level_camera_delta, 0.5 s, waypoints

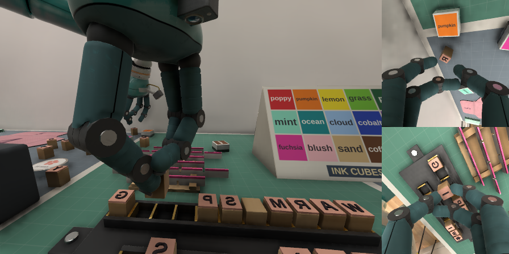R -26 56 111, 1 100 4, 52 -4 85, 0, tips 0 -14 145, 12 14 147, -12 -11 127. L -196 62 479, -30 90 31, -36 20 -91, 7, tips 0 21 145, 12 -20 146, -12 13 126. Base. Camera 124, 0 19 98, 100 0 0

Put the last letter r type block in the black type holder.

R504511504501500501500t500509496i500491497m500498500 L492519507500500500499t500499500i500499500m500500500 B500500500
